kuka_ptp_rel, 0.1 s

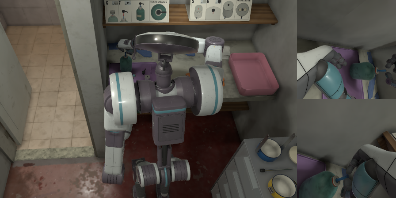R joints 93 28 -87 108 31 -58 30, 725 110 174, 40 -10 -91, 55 82 16, 5, tips 24 40 133, 26 76 136, 9 54 93. L joints -2 8 -11 136 -9 -52 128, 542 126 106, 79 -59 -18, -40 -71 58, 108, tips 21 6 153, 30 -122 155, 6 -122 154. Torso joints 491. Base. Camera -676 232 1480, 59 -13 -80, -16 -99 4

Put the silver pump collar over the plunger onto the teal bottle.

R: PTP_REL {A1 0.98, A2 0.07, A3 0.28, A4 -0.90, A5 4.43, A6 0.76, A7 -2.10}
R: GRIP(5.2)
L: GRIP(107.5)
